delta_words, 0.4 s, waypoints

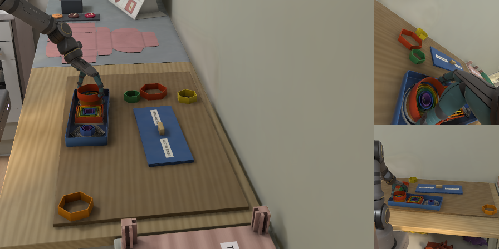R -308 734 1488, 0 100 -1, 87 0 -49, 81, tips 12 -12 103, 18 86 105, 4 85 105. Base. Camera 1661, 2 50 87, 100 -3 0

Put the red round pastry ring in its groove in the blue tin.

R down 12 tipnear 1 close 11t500512503i500494502m500495500
